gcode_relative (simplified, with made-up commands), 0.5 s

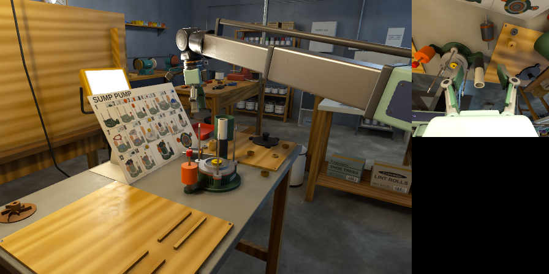R 866 -288 202, -13 -4 -99, 26 -97 1, 68. Base. Camera 372 487 406, 49 -81 -32, -86 -52 2

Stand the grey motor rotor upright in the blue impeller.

G91 G1 X20.9 Y-13.6 Z-102.7 A0.0 B1.2 C4.7 S67.9
